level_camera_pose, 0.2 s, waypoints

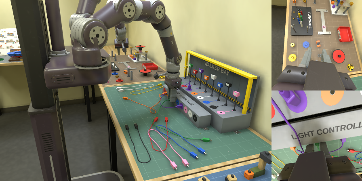R 190 488 1070, 0 100 0, 28 0 -96, 24. L -102 345 1575, -2 78 62, 100 -3 6, 36. Base. Camera 531, 0 38 92, 100 1 0
R548622517500600500528500404024 L474586644498578562600497506036 B500500500

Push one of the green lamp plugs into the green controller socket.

R547622517500600500528500404024 L474586644499578563600497505036
